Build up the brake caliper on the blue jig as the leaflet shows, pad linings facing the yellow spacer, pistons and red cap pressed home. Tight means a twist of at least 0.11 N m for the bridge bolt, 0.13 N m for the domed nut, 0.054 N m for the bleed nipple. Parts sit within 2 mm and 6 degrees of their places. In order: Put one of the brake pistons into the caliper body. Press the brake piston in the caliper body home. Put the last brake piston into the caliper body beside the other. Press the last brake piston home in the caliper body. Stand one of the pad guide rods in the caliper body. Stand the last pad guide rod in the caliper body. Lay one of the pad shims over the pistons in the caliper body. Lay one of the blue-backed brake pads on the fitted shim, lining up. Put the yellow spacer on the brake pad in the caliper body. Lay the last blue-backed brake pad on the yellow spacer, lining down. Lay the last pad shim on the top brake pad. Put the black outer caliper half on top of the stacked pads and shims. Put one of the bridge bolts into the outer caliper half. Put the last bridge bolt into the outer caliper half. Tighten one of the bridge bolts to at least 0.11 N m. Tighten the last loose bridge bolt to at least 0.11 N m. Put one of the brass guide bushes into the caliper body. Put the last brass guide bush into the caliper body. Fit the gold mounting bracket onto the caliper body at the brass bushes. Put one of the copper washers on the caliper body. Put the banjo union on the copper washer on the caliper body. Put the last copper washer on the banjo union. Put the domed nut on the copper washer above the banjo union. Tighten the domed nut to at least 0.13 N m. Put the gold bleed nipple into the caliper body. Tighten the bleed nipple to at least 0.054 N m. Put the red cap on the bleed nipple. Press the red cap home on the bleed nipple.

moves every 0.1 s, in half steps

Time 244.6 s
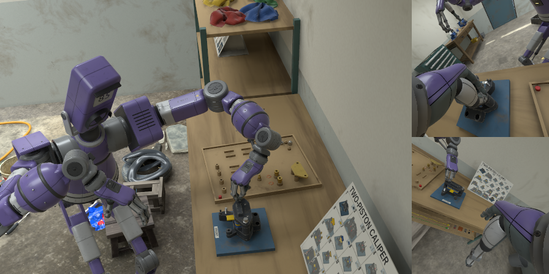C534 R424732500500600500599500486096t515488623i521606624m504606625r487607622e335716486 L510769558494600497581507558004t519462624i523446624m506440625r490457556e494710630

hold
Lt493488495
Lt494489495
L501496490t497495498i500501500m500503499
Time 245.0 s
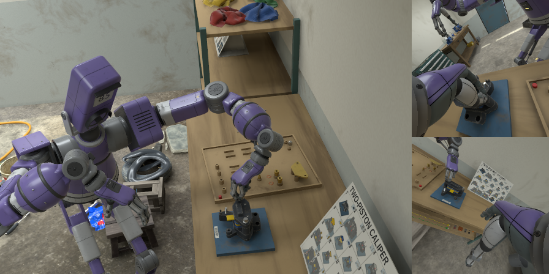C534 R424732500500600500599500486096t515488623i521606624m504606625r487607622e335716486 L510769558494600496583507555004t518462624i523446624m506440625r490457556e495710629

L503494490500496500500t501500500i500499500m500499500
L503492492500464500500t500501500
L501492494500420500500t499501500i500498500m500498500
L500492498500396500500t498501500i499498500m500497500
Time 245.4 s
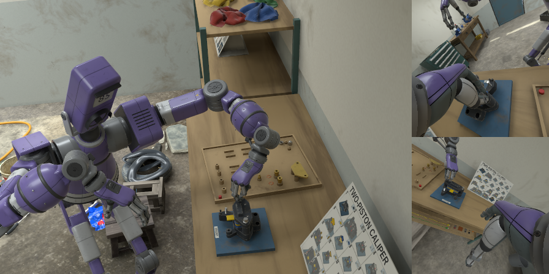C534 R424732500500600500599500486096t515488623i521606624m504606625r487607622e335716486 L510768558496600496567506574009t520465624i524443625m506439625r490457556e493711637

L498492498500398500500t498502499i499497499m500495500
L498496496500402500500t497505500i499494499r500502504
L498498496498408500500t496506500i500493500m500498500r500503506
L498500498498408500500i501495501r500503507
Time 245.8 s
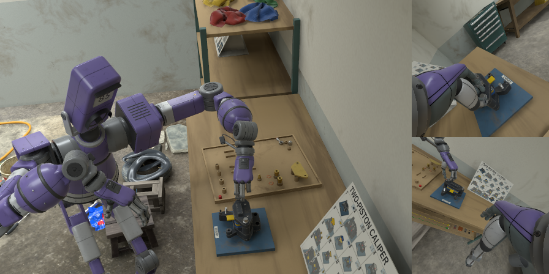C534 R424732500500600500599500486096t515488623i521606624m504606625r487607622e335716486 L509767557500600494504506600018t517469624i523437624m506435625r490459559e488724654

L498500500500406500500r500501506
L500498500500404500500r500500504
L500498498500402498500i500501500
L500500498500402498500e517420458
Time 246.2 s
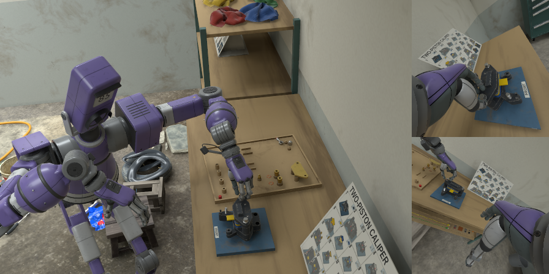C534 R424732500500600500599500486096t515488623i521606624m504606625r487607622e335716486 L509767557504600495441506581022t515472624i524435625m506435625r490460565e488726655

L500500498500400498500r500500501e520398431
L500500496500394500500
L502500496500386500500e513388368
L501500494500380498500
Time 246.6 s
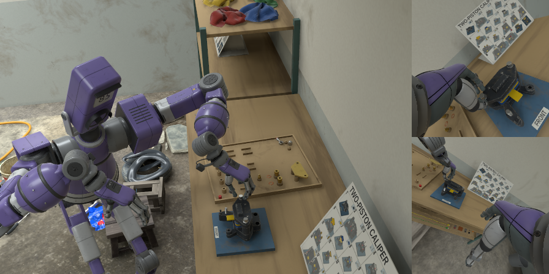C534 R424732500500600500599500486096t515488623i521606624m504606625r487607622e335716486 L509767557506600499402506518021t515472624i524436625m506435625r490460566e491704636

L501502494500380498500
L502504496500380500500
L502506498500378500500
L500504498500402500500e494510416
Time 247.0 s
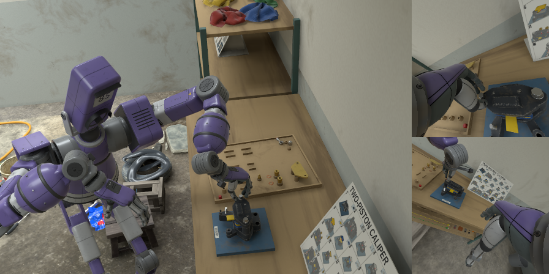C534 R424732500500600500599500486096t515488623i521606624m504606625r487607622e335716486 L509768557505600504422507438021t515472624i524436625m506435625r490460566e490695608

L500502496500436500500
L500502500500468500500
L500500502500488500500
hold
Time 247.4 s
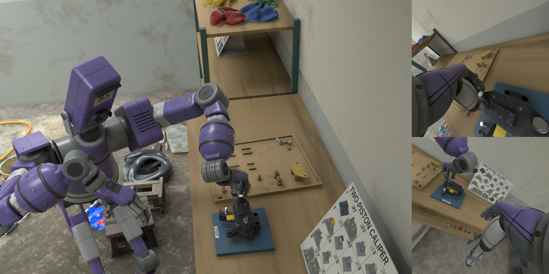C534 R424732500500600500599500486096t515488623i521606624m504606625r487607622e335716486 L509768556504600506445507417021t515472624i524436625m506435625r490460566e490697602

L502500500
hold
Lt500496500i500505500m500504500
L500502500
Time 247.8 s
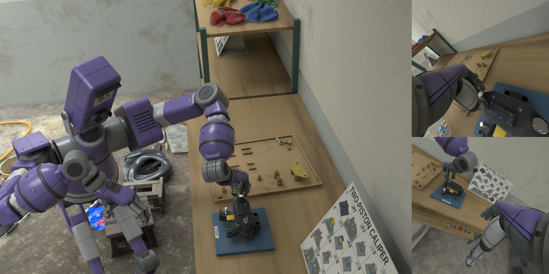C534 R424732500500600500599500486096t515488623i521606624m504606625r487607622e335716486 L509768556504600506444507417020t515471624i524436625m506436625r490460566e490697602

Lt500496500i500505500m500504500
Lt500496500i500505500m501500500
Li499500500
Lt500497500i500499500m500499500
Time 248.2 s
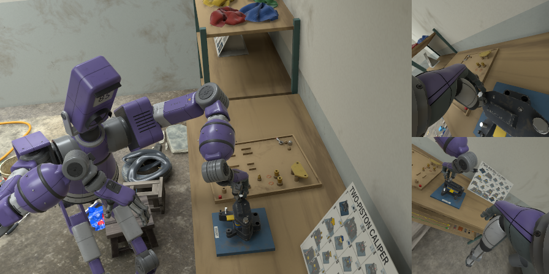C534 R424732500500600500599500486096t515488623i521606624m504606625r487607622e335716486 L509769556504600506444507417012t515466624i524441626m507438625r490460566e490697602

L500500500500528500500t500496500
L500500502500570500500t500498499i500504499m500502499
L498500504500600500500t500494498i499507498m500505498r500499498
L498500504498608500500t501489496i498509498m500507498r500500497
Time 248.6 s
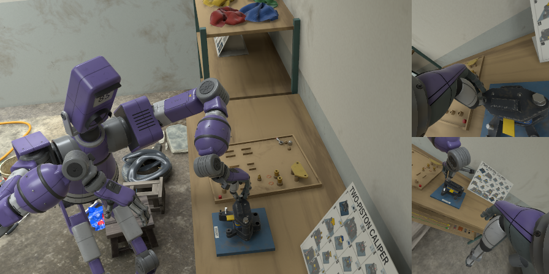C534 R424732500501600500599500486096t515488623i521606624m504606625r487607622e335716486 L509769556506600504415507447008t515464624i524443625m506438625r490460566e491696611

L498500504500608500500t501487496i499507498m499506498
L498500504500610500500t500487495i499506498r500500497
L500500504500608500500i499506498m500505498r500500497e502578637
L503500506498610500500m500506498
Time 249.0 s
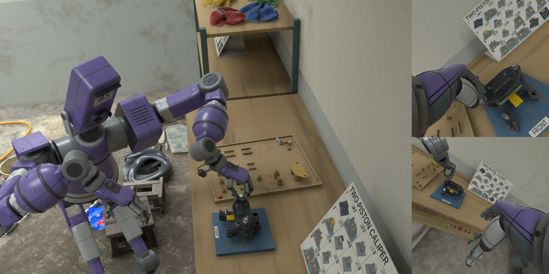C534 R424732500501600500599499486096t515488623i521606624m504606625r487607622e335716486 L509769557506600499403507522003t517461623i523447624m505440625r490460562e492705636

L505500505498604500500t498489496r500500497
L506500503500600500500
L506500503500596500500
L508500503498592502500t497488496r500499498
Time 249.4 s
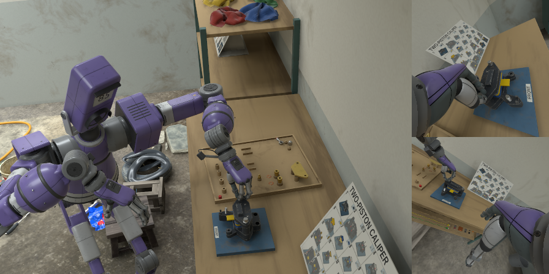C534 R424732500501600500599499486096t515488623i521606624m504606625r487607622e335716486 L508769557504600495442506581003t518462623i523447624m506441625r490460559e488726655

L508500501498592502500
L508500501500590500500
L510500499500592500500t496488495i500502499r500499498
L510500499498592502500
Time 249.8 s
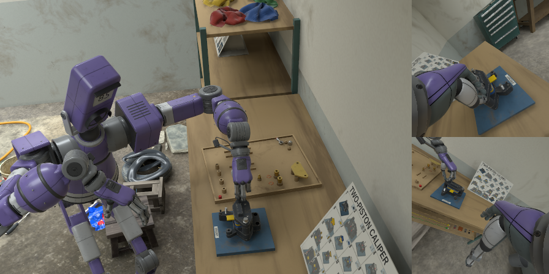C534 R424732500501600500599499486096t515488623i521606624m504606625r487607622e335716486 L509769558500600494504506600003t518462623i523447624m506441624r490458557e488724654

L512500499498594502500e524426431
L512498497498596502500e527436406
L509498493500602502500t494489496r500499500e527452386
L507498489498592502500e521464385
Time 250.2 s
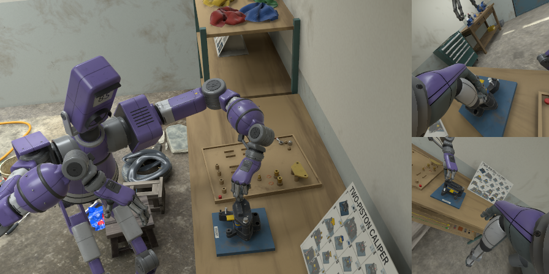C534 R424732500500600500599500486096t515488623i521606624m504606625r487607622e335716486 L510769559496600496566506575003t518461623i524446624m506440625r490458556e493712638

L505498487498558502500e513482420
L503498490498520500500
hold
hold
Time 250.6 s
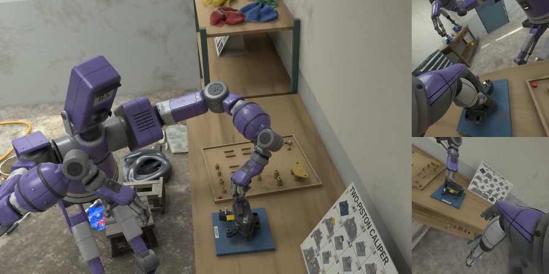C534 R424732500501600500599500486096t515488623i521606624m504606625r487607622e335716486 L510769558494600496584507554003t518461623i524446624m506440625r490457556e495710629

L503496490t495493497i499502499m500504498
L503492490500488500500t499498500i500501500m500501500
L503490492500450500500t500501500i500499500m500499500
L501490494500410500500t500501500i500498500m500498500
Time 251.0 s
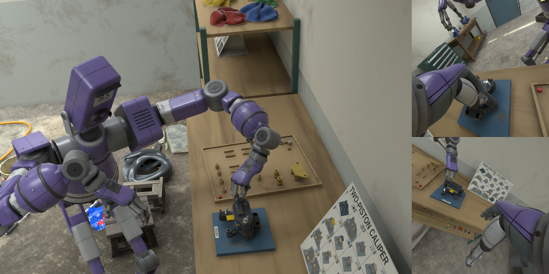C534 R424732500500600500599500486096t515488623i521606624m504606625r487607622e335716486 L510769558496600496570506571006t519463624i525445625m506440625r490457556e494710633

L500492496500394500500t499502500i500498500m500497500
L500492496498400500500t499502500i499498500m500497500
L500496496498404502500t498505500i499495500m500496500r500501502
L498498496498408502500t497506500i499493500m500498500r500502506
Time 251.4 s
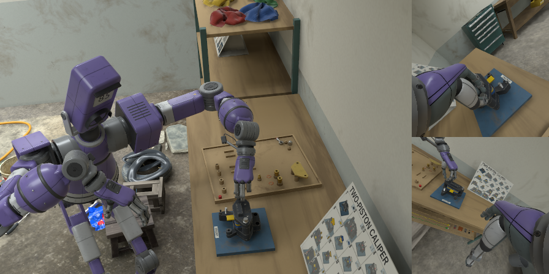C534 R424732500500600500599500486096t515488623i521606624m504606625r487607622e335716486 L510768557499600494507506600015t518467624i524440625m506436625r490457557e489721652

L498498498498408500500t496506500r500503507
L498498498500406498500t498503500r500502506
L500500498500404498500r500501505
L500500498500402500500m501500500r500500503
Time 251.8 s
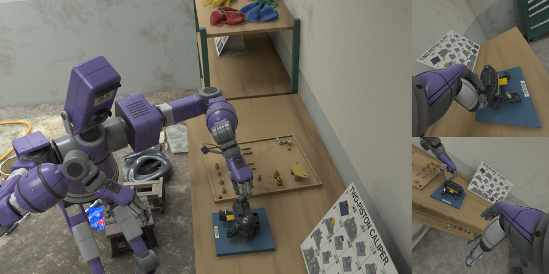C534 R424732500500600500599500486096t515488623i521606624m504606625r487607622e335716486 L509768557504600494444507582021t515471624i524435625m506435625r490460565e487728656

L502500500500400500500e519410452
L502498498500398500500
L500500496500392500500
L499500494500386498500e508390362
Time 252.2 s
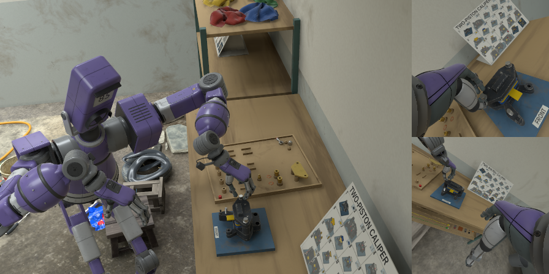C534 R424732500500600500599500486096t515488623i521606624m504606625r487607622e335716486 L509767557506600499403506523021t515472624i524435625m507435625r490460566e491707641

L499502494500378498500
L499504494500380500500
L502504496500380500500
L502504498500382500500
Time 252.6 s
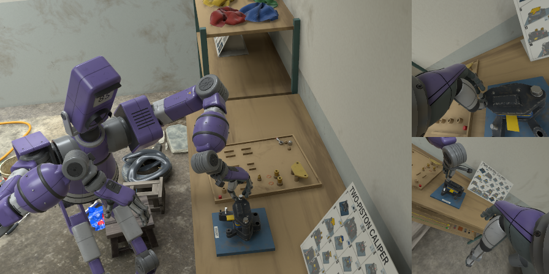C534 R424732500500600500599500486096t515488623i521606624m504606625r487607622e335716486 L509768557506600504419507442021t515471624i524435625m507435625r490460566e490694612

L500504498500410500500
L500502498500446502500
L500502500500476502500
L502500500500492500500
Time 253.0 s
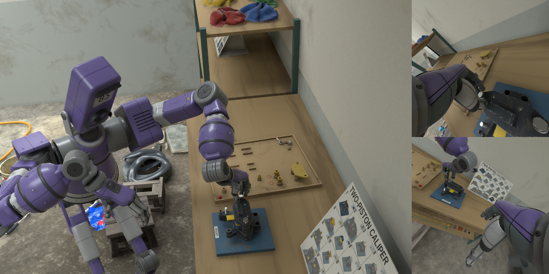C534 R424732500500600500599500486096t515488623i521606624m504606625r487607622e335716486 L509769556503600506444507417021t515471624i524435625m507435625r490460566e489695601

hold
L500500500
Lt500499500i500501500m500501500
Lt500496500i500504500m500504500
L500500502500502500500
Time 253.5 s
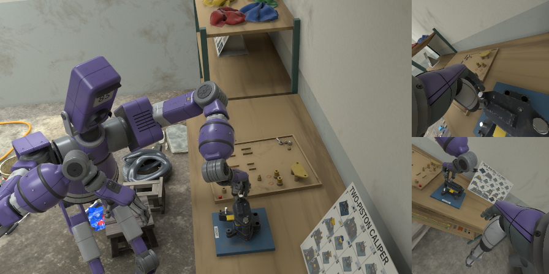C534 R424732500500600500599500486096t515488623i521606624m504606625r487607622e335716486 L509769556504600506445507417019t515470624i524436625m507436625r490460566e489695601

Lt500496500i500504500m500504500
L500500500500498500500t500497500i500504500m500505500
L500500498500498500500t500497500i500504500
L498500498500506500500t500497500i500504500m500499500
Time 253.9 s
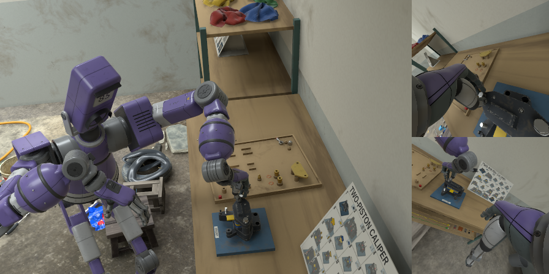C534 R424732500500600500599500486096t515488623i521606624m504606625r487607622e335716486 L509769557504600506445507417011t515466624i524441625m507440626r490460566e489695601

L498500500500542500500t500497500i500499500e506498532
L498500500500580500500t500499500i499502500m499503499
L498500502500604500500t500494498i499504498m499507498r500500499
L498500504500610500500t501489496i498508498m499510497r500500497
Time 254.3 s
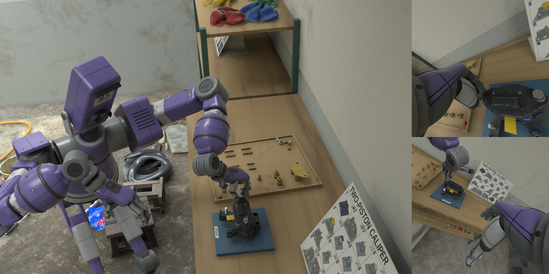C534 R424732500501600500599500486096t515488623i521606624m504606625r487607622e335716486 L509769557506600504413507451008t516464624i524442625m506440626r490460565e490695612

L498500502500610500500t501487495i499507497m500509496
L500500502500608500500t500487495r500500497
L500500502500610502500i499506498r500500497e500586643
L500500504500610502500t499487496m500508497
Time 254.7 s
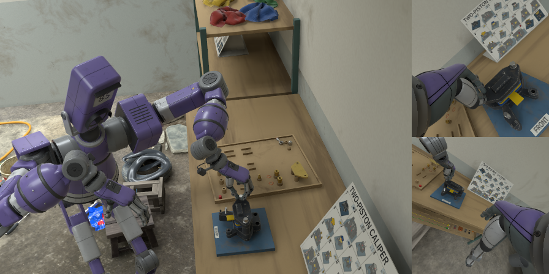C534 R424732500501600500599500486096t515488623i521606624m504606625r487607622e335716486 L509769557506600499404506527005t517463623i524444624m506441625r490460562e491705638

L502500502500606500500r500500497
L502500502498598500500
L502500502498594500500i499505498r500499497
L502500502500594500500
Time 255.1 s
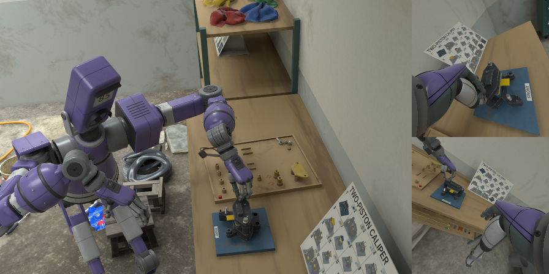C534 R424732500501600500599500486096t515488623i521606624m504606625r487607622e335716486 L509769557503600494445506583005t517463624i523444625m506442626r490460559e487728656

L502502502500594500500
L504502502500594500500t498487495r500499499
L504500502500592500500
L504500500500590498500e520416447
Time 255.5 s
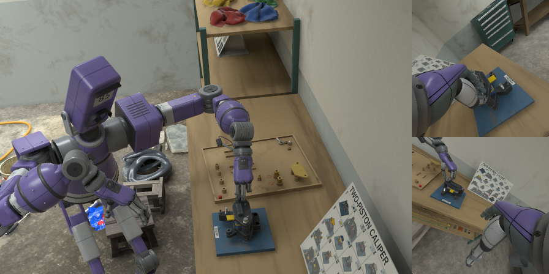C534 R424732500501600500599500486096t515488623i521606624m504606625r487607622e335716486 L509769558499600493509507599005t517463624i523444625m506442626r490458557e488723654

L506500499500590498500i499504499r500499499
L506500497502594500500
L504500496502604500500
L501500494500590500500
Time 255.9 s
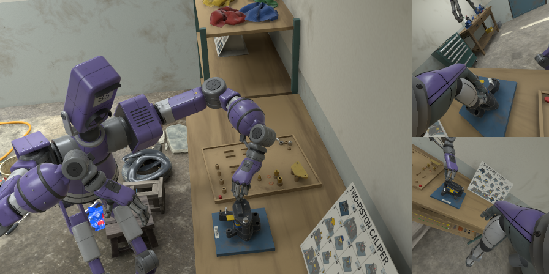C534 R424732500500600500599500486096t515488623i521606624m504606625r487607622e335716486 L510769558495600495569507572006t518462623i524443625m507441626r490457556e493710636

L501500494500552500500
Lt496488496i499506498m499508496
hold
hold
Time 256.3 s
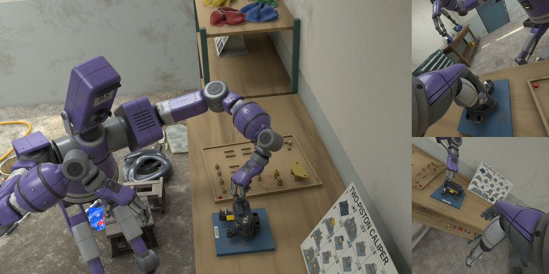C534 R424732500500600500599500486096t515488623i521606624m504606625r487607622e335716486 L510769558494600496583507555006t518463624i524443625m506442626r490457556e494709628

L500496496502500500500t497493498i499503499m500504498
L500494496502492500500t500499500i499500500m501500500
L500492498502452500500t500501500i500499500m500499500
L498494502502412500500t500501499i500499500m500498500
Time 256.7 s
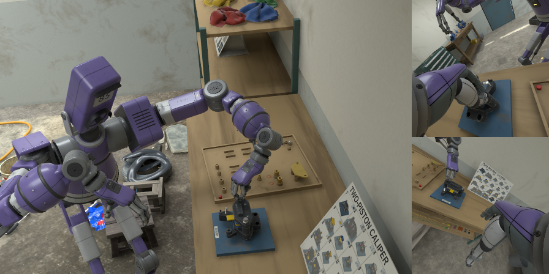C534 R424732499500600500599500486096t515488623i521606624m504606625r487607622e335716486 L510768557495600496575507566009t519465624i524441626m507441626r490457556e494709633

L496496502502398500500t499501499i500499499m500497500
L494498501500402500500t500502499i499498499m500496500
L496500498500410500500t499505500i499495499m500494500r500501503
L496500498500410500500t498506501i499494500m500496500r500501505
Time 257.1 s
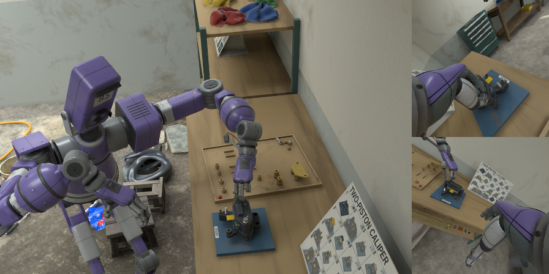C534 R424732500501600500599500486096t515488623i521606624m504606625r487607622e335716486 L509768558499600494515506599014t518467623i524438625m506437626r490457556e489720652

L498498498500410500500i500497500r500501505
L500498498500408498500t498502501r500501506
L500500498500406498500r500501505
L500498498500404498500r500501504e512438481
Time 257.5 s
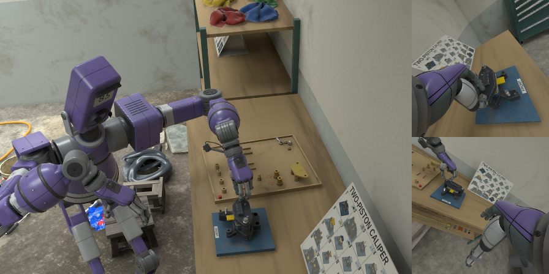C534 R424732500500600500599500486096t515488623i521606624m504606625r487607622e335716486 L509767557503600495453506588022t516471625i524435625m506435626r490459564e487729656

L500498500500402500500t499500500
L500500498500402500500e518382429
L502500496498396498500r500500501
L499500494500388498500
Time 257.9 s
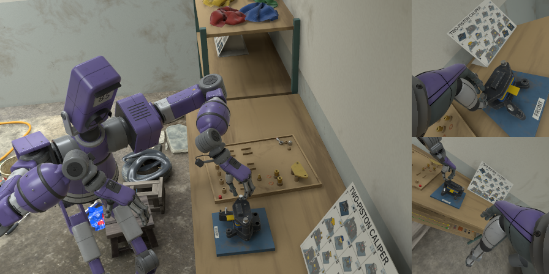C534 R424732500500600500599500486096t515488623i521606624m504606625r487607622e335716486 L509767558506600498407506536021t515471625i524435625m506435626r490460566e491707642

L501500494500382498500
L499502494500380500500
L502504496500378500500
L502504498500380500500
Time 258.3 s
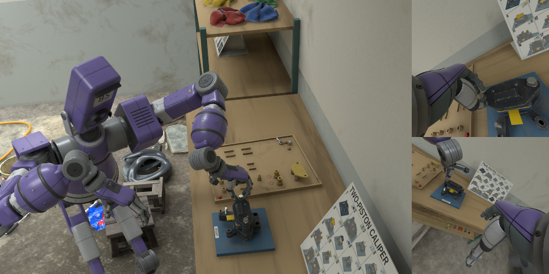C534 R424732500500600500599500486096t515488623i521606624m504606625r487607622e335716486 L509768557506600503411507455021t515471625i524435625m506435626r490460566e489693613

L502504498500404500500
L500504498500438500500e499514454
L500502500500470500500
hold
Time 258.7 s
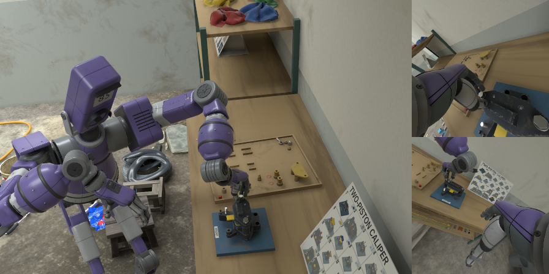C534 R424732500500600500599500486096t515488623i521606624m504606625r487607622e335716486 L509769556504600506444507418021t515471625i524435625m506435626r490460566e489695601

hold
Lt500498500m500502500
L502500500498502500500t500494500i500504501m500506500
L502500500498500500500
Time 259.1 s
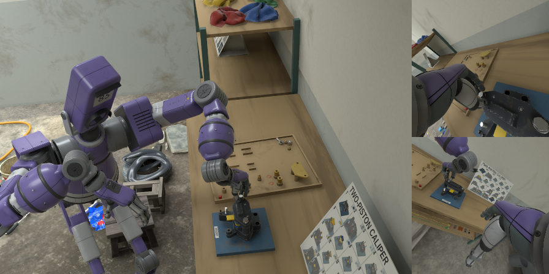C534 R424732500500600500599500486096t515488623i521606624m504606625r487607622e335716486 L509769557504600506444507418016t515468625i524437626m506438626r490460566e489695601

Lt500494500i500505500m500506500
Li500505499m500502499
L500500498500508500500t500496499i500503499m500504498r500500499
L500500500500544500500t501492497i499504499m500506497r500500497
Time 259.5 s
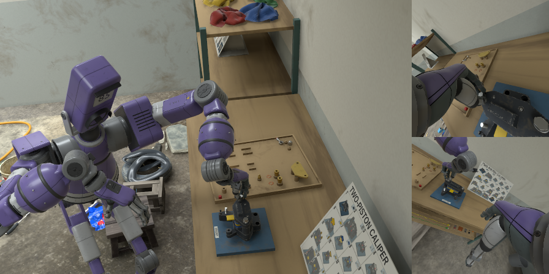C534 R424732500500600500599500486096t515488623i521606624m504606625r487607622e335716486 L509769557504600505440507420009t515464624i524441625m506439626r490460566e489695602

L498500500500584500500t501491496i499504498
L498500502500606500500t501490496i499504498m499507497r500500497
L498500502500608500500t500490496i499504498m499508496r500500497
L498498504500608500500t499488496
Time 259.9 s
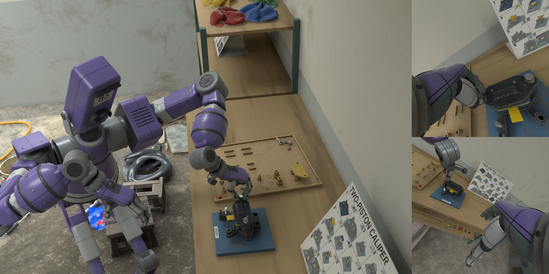C534 R424732500501600500599500486096t515488623i521606624m504606625r487607622e335716486 L509769557507600502402507481006t517462623i523443624m506440625r490460562e490694618

L500498504498608500500r500500497
L500498504498608500500i500504499r500500497e500590643
L502498504498606500500
L504498504500600500500t498488496r500499497
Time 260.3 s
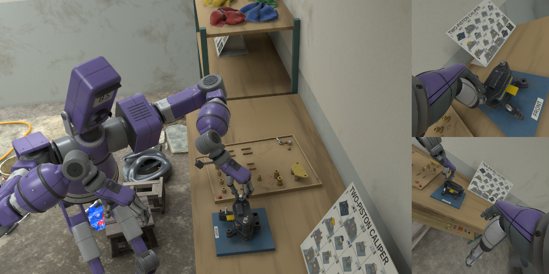C534 R424732500501600500599500486096t515488623i521606624m504606625r487607622e335716486 L509769557505600496416506554006t517462624i523444624m506440625r490459559e490710645

L504498502500598500500
L506498501498596500500
L506500501498596500500r500499499
L506500501498596500500
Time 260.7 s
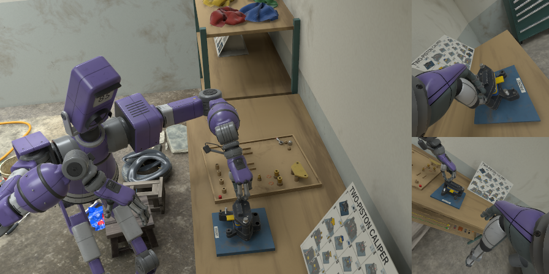C534 R424732500501600500599499486096t515488623i521606624m504606625r487607622e335716486 L509769557503600494469507595005t517463624i523445624m506441625r490458556e487730656

L506500501500592500500
L508500501500590502500
L510498499500586502500t497487495m500506498r500499499
L510498499500590502500
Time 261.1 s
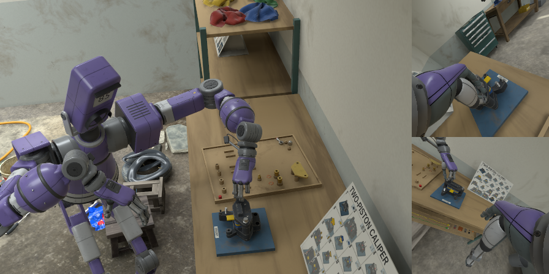C534 R424732500501600500599499486096t515488623i521606624m504606625r487607622e335716486 L509769558498600494533506594005t517462624i524444624m506440625r490457556e489718651

L509498495500594502500
L507498493498600502500t495489496m500508497
L505496489496586502500
L503496490498548502500
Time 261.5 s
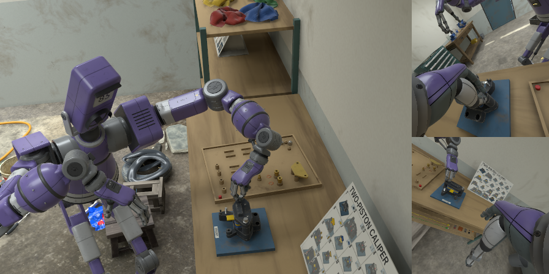C534 R424732500500600500599500486096t515488623i521606624m504606625r487607622e335716486 L510769558494600496582507557005t517462624i524443624m506441626r490457555e494708631

hold
hold
hold
L501494492t497494498i499502499m500504498
L501492492500490500500t500499500i500501500m500501500e501508510
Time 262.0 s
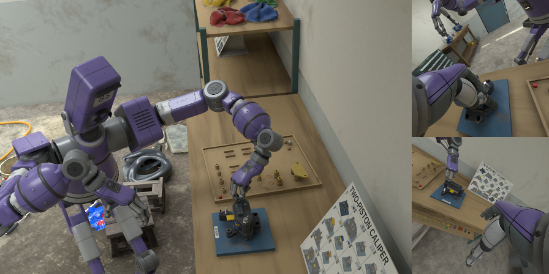C534 R424732500500600500599500486096t515488623i521606624m504606625r487607622e335716486 L510769558494600496583507555006t517463624i524443624m506441626r490457555e494708628

L501490494500452500500t500501500i500499500m500499500e495520557
L502492498500410500500t499501500i500498500m500498500
L498492502500396502500t499501499i500498500m500497500
L496494500498400502500t499501499i500498499m500496500
